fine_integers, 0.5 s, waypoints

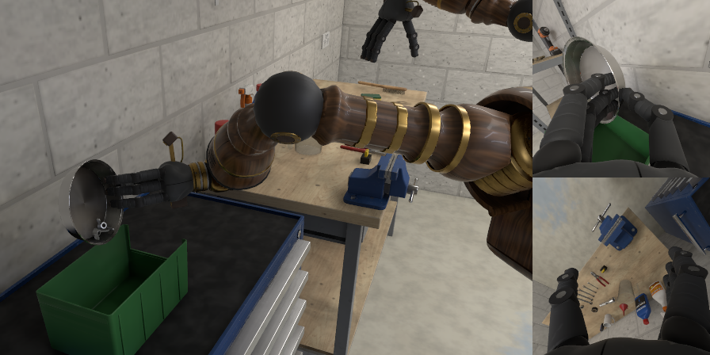R 664 26 389, 0 0 -100, 0 100 0, 126, tips 0 -75 145, 23 74 147, 0 74 147, -23 74 147. L 447 795 220, 3 100 -2, 95 -3 -31, 0, tips 0 9 144, 23 -13 147, 0 -6 147, -23 -9 145. Camera -407 861 639, 83 -36 -43, -39 -92 2
66430,2615,38905,-8,-31413,21,12610,0,-7530,14509,2303,7362,14675,0,7362,14674,-2303,7362,14674,44654,79476,21960,-13763,-9664,-9857,0,0,880,14418,2303,-1328,14663,0,-565,14738,-2303,-867,14467

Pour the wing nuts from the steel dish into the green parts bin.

66563,2608,38881,-3,-31412,1,12610,0,-7528,14510,2303,7360,14675,0,7360,14675,-2303,7360,14675,43957,79578,23027,-10605,-9061,-11682,0,0,-926,13531,2303,147,13978,0,1042,13936,-2303,-276,14233
